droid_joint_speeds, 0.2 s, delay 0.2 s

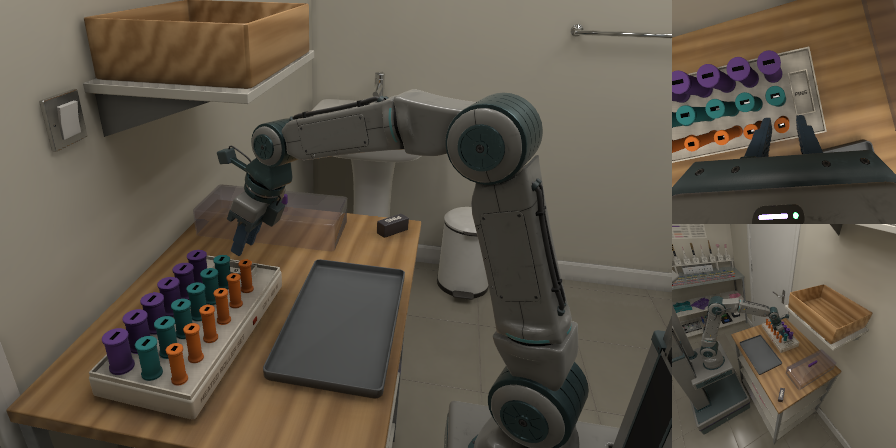R joints 25 13 4 95 4 50 -13, 576 -188 967, 37 -7 -93, -18 -98 0, 32. Torso joints 335. Base. Camera 234 599 1450, 18 -87 -46, -98 -21 1

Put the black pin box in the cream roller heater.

[0.26, 0.07, -0.19, -0.05, 0.03, 0.19, -0.18, 0.30, 0.000, 0.000, 0.000, 0.00]
